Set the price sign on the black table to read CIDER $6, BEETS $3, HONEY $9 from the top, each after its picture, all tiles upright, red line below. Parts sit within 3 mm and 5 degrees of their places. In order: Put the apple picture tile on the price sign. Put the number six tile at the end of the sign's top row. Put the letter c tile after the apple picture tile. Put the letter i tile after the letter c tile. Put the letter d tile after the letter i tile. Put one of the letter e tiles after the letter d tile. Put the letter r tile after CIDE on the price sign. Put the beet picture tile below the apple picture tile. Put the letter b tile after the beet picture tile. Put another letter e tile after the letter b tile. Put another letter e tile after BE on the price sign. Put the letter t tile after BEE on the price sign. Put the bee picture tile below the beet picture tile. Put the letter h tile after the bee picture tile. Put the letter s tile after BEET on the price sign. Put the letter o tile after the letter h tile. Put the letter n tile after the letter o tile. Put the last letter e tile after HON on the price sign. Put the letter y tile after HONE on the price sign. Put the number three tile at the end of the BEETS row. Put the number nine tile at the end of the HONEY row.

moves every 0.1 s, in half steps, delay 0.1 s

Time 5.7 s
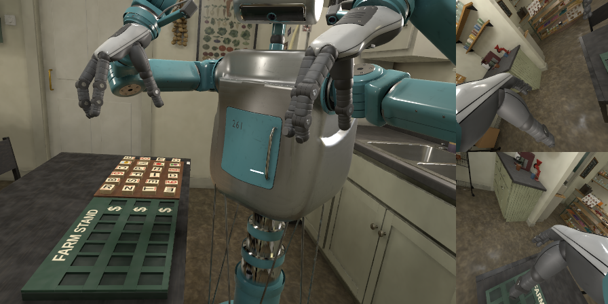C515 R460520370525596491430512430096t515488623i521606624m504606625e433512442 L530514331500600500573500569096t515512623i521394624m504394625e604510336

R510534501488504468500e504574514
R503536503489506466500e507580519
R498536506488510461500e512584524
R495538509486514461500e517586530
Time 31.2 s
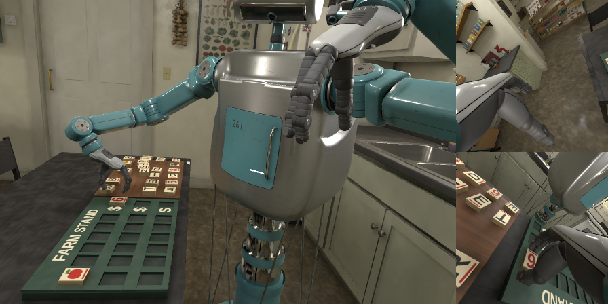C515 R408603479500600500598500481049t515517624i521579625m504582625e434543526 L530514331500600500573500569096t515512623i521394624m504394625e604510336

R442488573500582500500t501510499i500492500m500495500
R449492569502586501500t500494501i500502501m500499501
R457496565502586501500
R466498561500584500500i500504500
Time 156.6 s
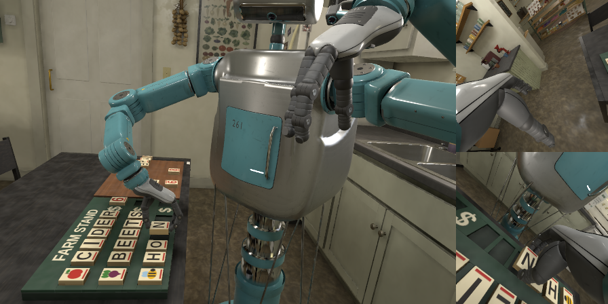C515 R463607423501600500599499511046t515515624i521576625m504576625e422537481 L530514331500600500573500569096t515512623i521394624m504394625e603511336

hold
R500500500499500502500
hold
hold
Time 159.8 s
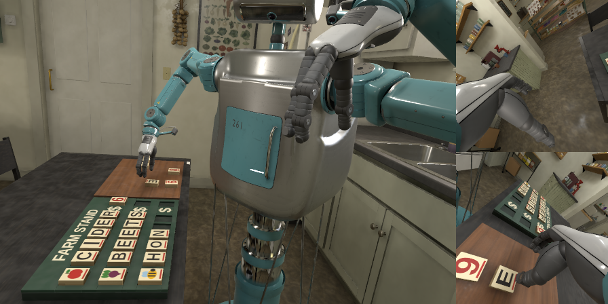C515 R427601520500600500471500404060t515509625i521584625m504584626e470496565 L530513331500600500573500569096t515512623i521394624m504394625e603511336

R454504626500574500500
R454506624502574501500
R454512624502572501500
R456518619502570501500
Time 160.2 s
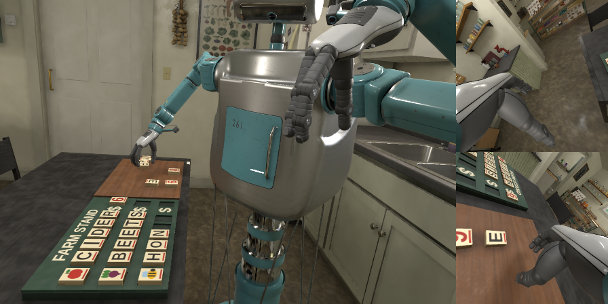C515 R418602547500600500425500434060t515509625i521584625m504584626e478499567 L530514331500600500573500569096t515512623i521394624m504394625e603511336

R459524607500562500500
R464528590502554501500
R474526563502538501500
R483518539502524501500
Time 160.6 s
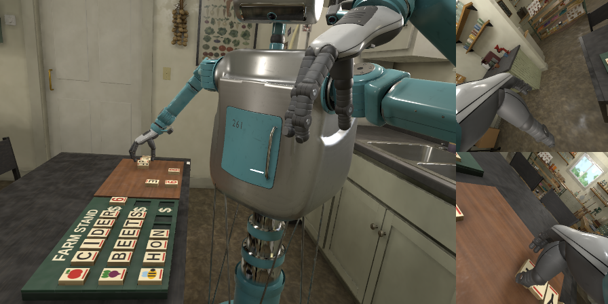C515 R410607569500600500404500472060t515509625i521584625m504584626e477506567 L530514331500600500573500569096t515512623i521394624m504394625e603511336

R491510518502512501500
R496504505
hold
hold
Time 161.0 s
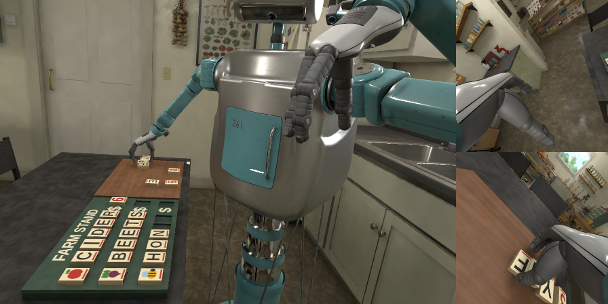C515 R409609573500600500402500479060t515509625i521584625m504584626e476507567 L530514331500600500573500569096t515512623i521394624m504394625e603511336

R501508498
R502516499
R502522499
R500520500t500504500i500497500m500497500
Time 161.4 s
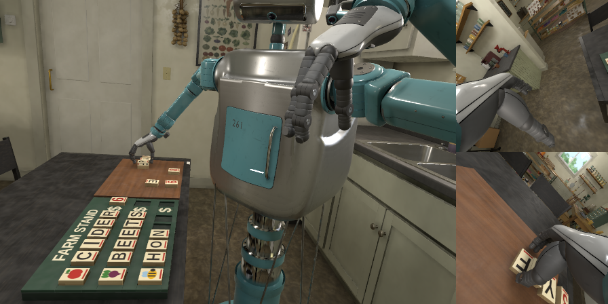C515 R409612573500600500402500479060t515509625i521584625m504584626e476510567 L530514331500600500573500569096t515512623i521394624m504394625e603511336

R500516500t500506500i500495500m500495500
R500510500m500495500
Rt500504500i500495500m500495500
R500498500t500504500m500496500
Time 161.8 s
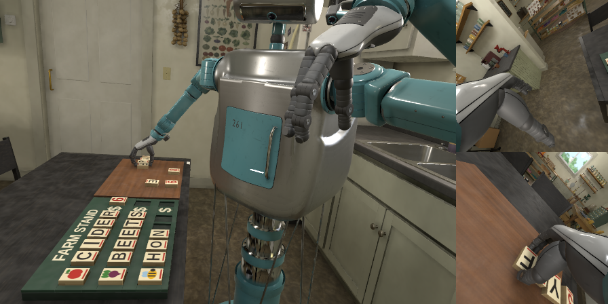C515 R409615573500600500402500479049t515514625i521578625m504579626e476512566 L530514331500600500573500569096t515512623i521394624m504394625e603511336

R500486500t500505499i500497499m500498499
R499474498t501517497i500490498m500495498
R493466488t502526494i500484497m500492498
R483460472500502500500t501523495i500486498
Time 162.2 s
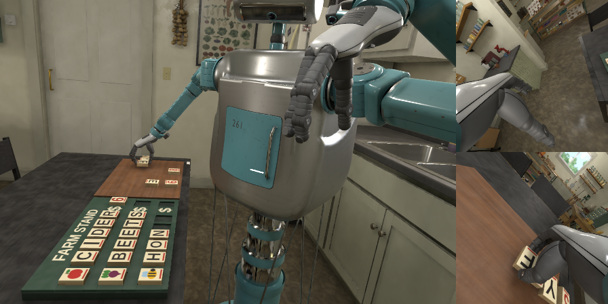C515 R408610572500600500402500479045t515517624i521577625m504577625e476508567 L530514331500600500573500569096t515512623i521394624m504394625e603511336

R474460447500506500500t501521496i500485498m500491498
R470466423500508500500t501517497i500487498m500492498
R483476406500510500500t501515498i500490499m500494499
R504486399498512499500t501512498i500492499m500495499e487476494
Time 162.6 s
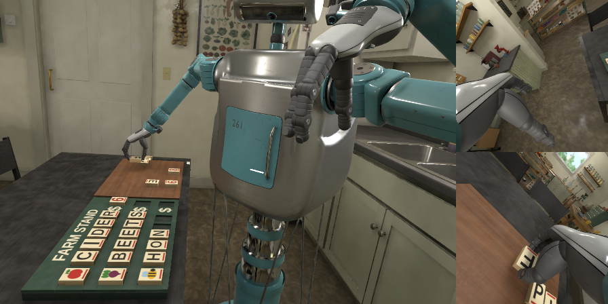C515 R403603557500600501401500484045t515517624i521576625m504577625e471499566 L530514331500600500573500569096t515512623i521394624m504394625e603511336

R526498410498512499500t501510498i500493499m500496499e500492500
R536508425499508502500t501508499i500494499e510512503
R533522449499504502500i500495499e515524506
R525534470500502500500e509532505
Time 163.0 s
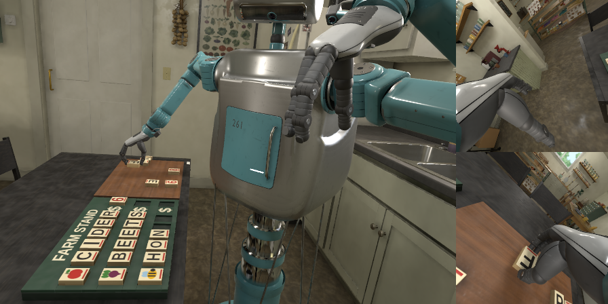C515 R409604540499600500400499491046t515516624i521576625m504577625e472500566 L530514331500600500573500569096t515512623i521394624m504394625e603511336

R512536487t500511499i499494500e503532503
R505534497t501512499
R500528500i500493499
R500522500
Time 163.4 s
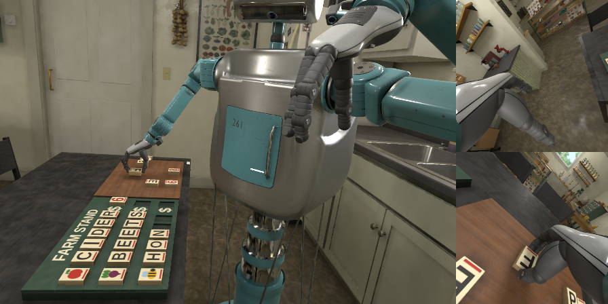C515 R411611539500600500400500491046t516516624i521576626m504577625e472507566 L530514331500600500573500568096t515512623i521394624m504394625e604510336

R500516500t500510499i500494499m500496500
R500512500500502500500t500507499i500496499m500497500
Rt500502500i500499500m500499500
R500504500t500499500i500501500m500500499
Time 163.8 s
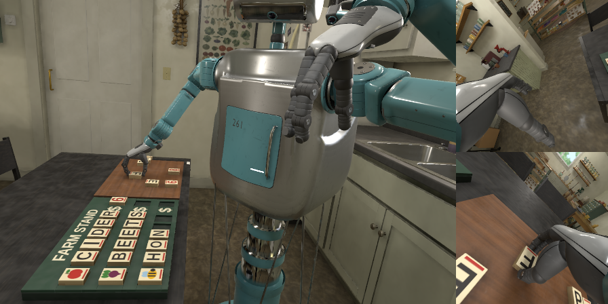C515 R411614539500600500400500492047t515515624i521577625m504577626e472509566 L530514331500600500573500569096t515512623i521394624m504394625e604510336

Rt500499500i500501500m500501499
R500498500t500499500i500502500m500502500
R500488500t500498500i500502500m500503500
R500478500t500495500i500506500m500506500
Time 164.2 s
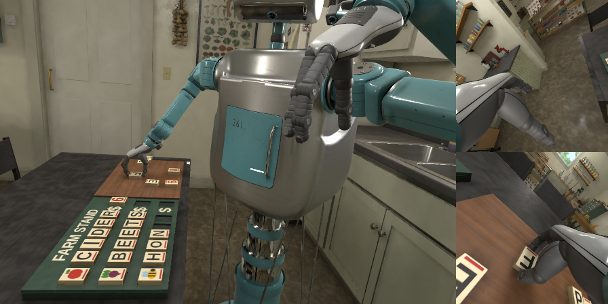C515 R411613539500600500400500492051t515513625i521579625m504579625e472509566 L530514331500600500573500569096t515512623i521394624m504394625e604510336

R500472500m500505500
R500474500
R500484500
hold
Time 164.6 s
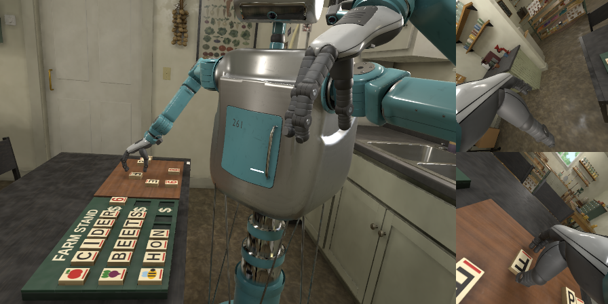C515 R411608539500600500400500492060t515509625i521584625m504584625e473504566 L530514331500600500573500569096t515512623i521394624m504394625e604510336

hold
hold
R500494500
R499486504
R499480518500498500500
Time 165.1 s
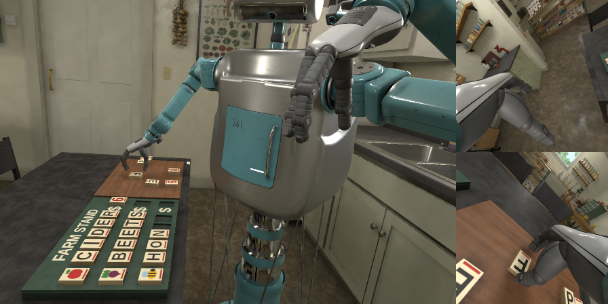C515 R411607539500600500400500492060t515509625i521584625m504584625e473503566 L530514331500600500573500569096t515512623i521394624m504394625e604510336

R495478538500496500500
R491482568500494500500
R487488596500492500500
R484498614500490500500
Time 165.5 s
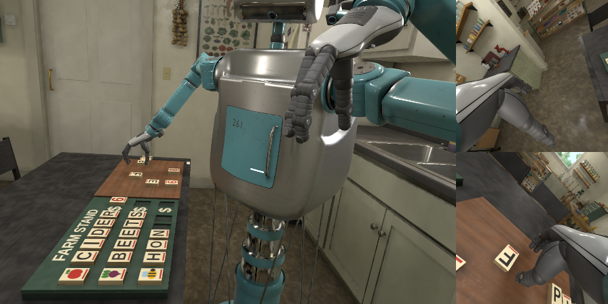C515 R409603553500600500401500488060t515509625i521584625m504584625e476498567 L530514331500600500573500569096t515512623i521394624m504394625e604510336

R483508620500490500500
R487518613500490500500
R489524597500492500500
R491524570500494500500
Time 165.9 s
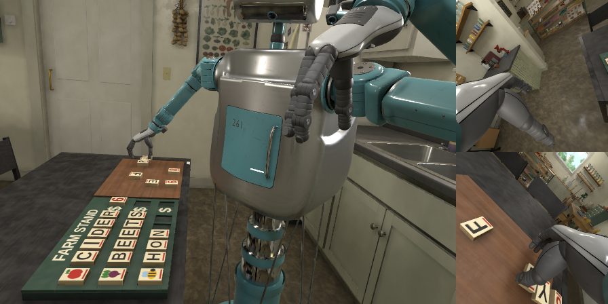C515 R407607576500600500402500481060t515509625i521584625m504584625e475507567 L530514331500600500573500569096t515512623i521394624m504394625e604510336

R493520546
R497510524
R498502508502500501500
R500500500
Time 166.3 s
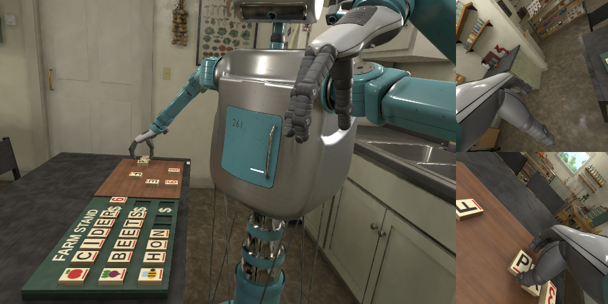C515 R406609582500600500402500479060t515509625i521584625m504584625e473512566 L530514331500600500573500569096t515512623i521394624m504394625e604510336

hold
R500502500
R502510501
R502518501
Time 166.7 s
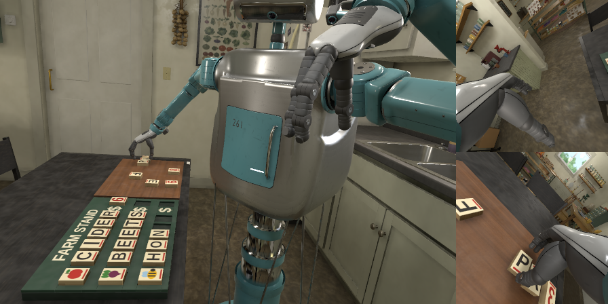C515 R406610582500600500402500479060t515509625i521584625m504584625e473512566 L530514331500600500573500569096t515512623i521394624m504394625e604510336

R502522501e507524498
R500520500t500504500i500497500m500498500e509528498 Le498500499
R500516500t500506500i500495500m500495500e507524498
R502510501i500495500e507512498
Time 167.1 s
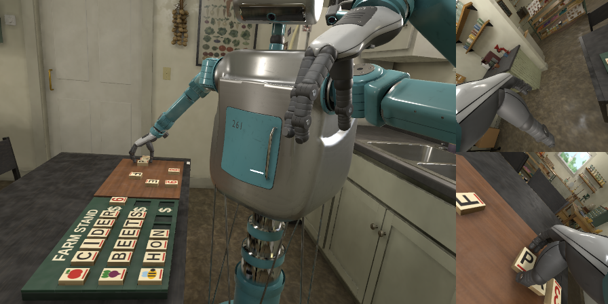C515 R406614582500600500402500479055t515512625i521581625m504582625e474518565 L530513331500600500573500569096t515512623i521394624m504394625e603510336

Rt500504500i500495500m500495500e504506499
Rt500504500i500496500m500496500
R498488499t500508499i500494500
R501474498500502500500t501520496i500488498m500495499
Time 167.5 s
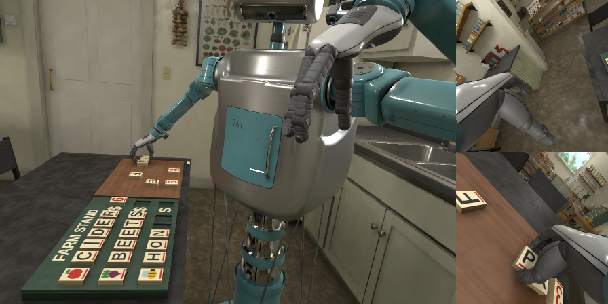C515 R406614582500600500402500479047t515515625i521577625m504578625e475518565 L530514331500600500573500569096t515512623i521394624m504394625e604510336

R502462484500504500500t502528493i499483496m500492498
R503460466500504500500t502522495i499486497m500493498
R506462443500508500500t501519496m500492498
R509468426500512500500t501516497i500488498
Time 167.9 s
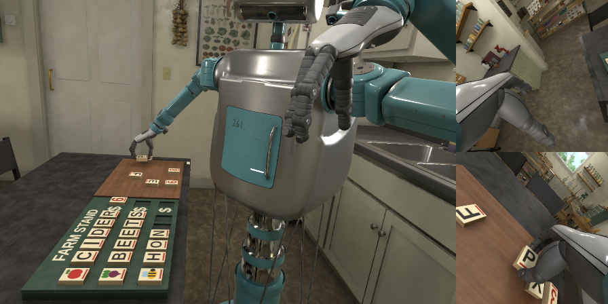C515 R407606575500600500401500483045t515517624i521577625m504577625e477506567 L530514331500600500573500569096t515512623i521394624m504394625e604510336

R511482418498512499500t501513498i500490499m500495499
R510496422498512499500t501512498i500492499
R507514440500508500500t500510499
R503528459500506500500i500493499m500496500
